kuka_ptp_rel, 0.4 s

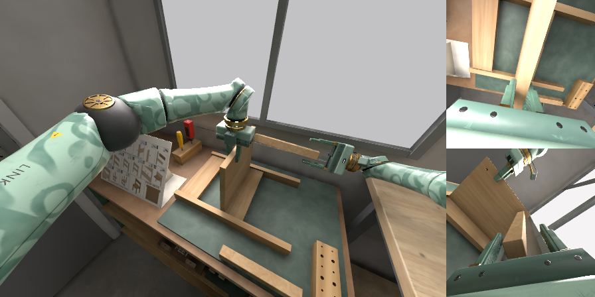R joints 89 42 -125 40 8 98 144, 631 -299 261, 34 94 5, 37 -18 91, 78. L joints 109 0 -102 56 -108 106 -3, 561 -8 274, -1 1 -100, -41 -91 0, 20. Torso joints 327. Base. Head 3 36. Camera 158 5 608, 80 5 -59, 6 -100 0

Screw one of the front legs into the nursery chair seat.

R: PTP_REL {A1 -0.80, A2 1.89, A3 1.48, A4 4.47, A5 3.57, A6 -5.45, A7 -1.32}
R: GRIP(78.0)
L: GRIP(0.0)
